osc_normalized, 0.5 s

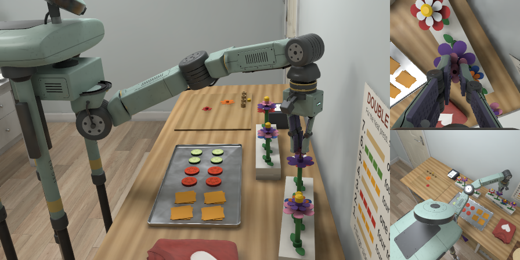R 858 -94 1020, 0 -1 -100, 87 -50 1, 11. Base. Camera 854 -1039 1479, -26 88 -40, 97 25 -7

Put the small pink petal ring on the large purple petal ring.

[-0.001, -0.001, -0.007, 0.000, 0.000, 0.000, 0.85, 0.000, 0.000, 0.000]
